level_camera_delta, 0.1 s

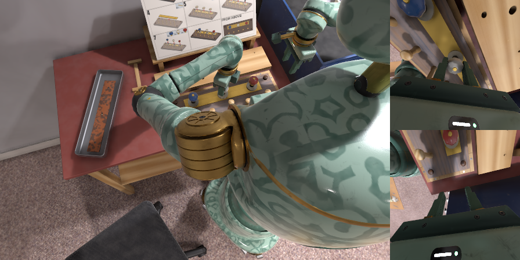R 316 723 550, 0 100 0, -27 0 96, 48. L 87 798 501, -1 100 -1, 45 1 89, 34. Base. Camera 865, -2 92 38, 100 3 0

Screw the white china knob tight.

R500500500 L500499500500500500466 B500500500
